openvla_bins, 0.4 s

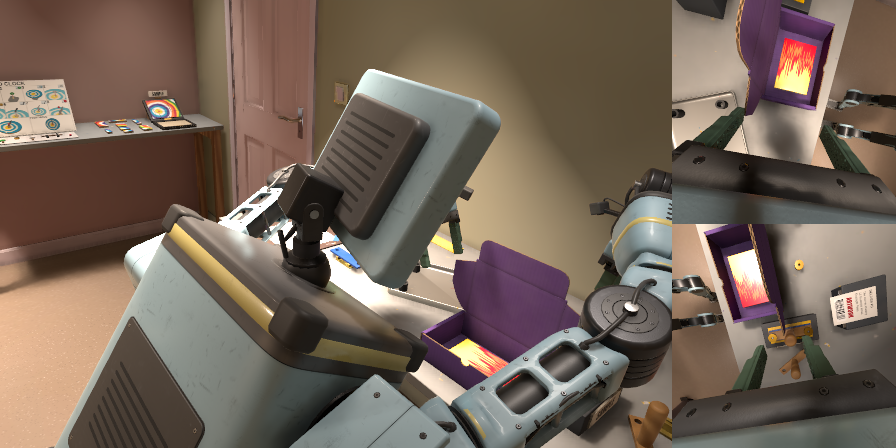R 491 127 868, -16 84 52, 77 -22 60, 50. L 240 71 1075, 20 97 10, -77 22 -60, 106. Base. Camera 700, 5 -91 -40

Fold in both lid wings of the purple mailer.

122 145 143 126 128 127 117 149 120 166 114 132 117 245 128 128 128
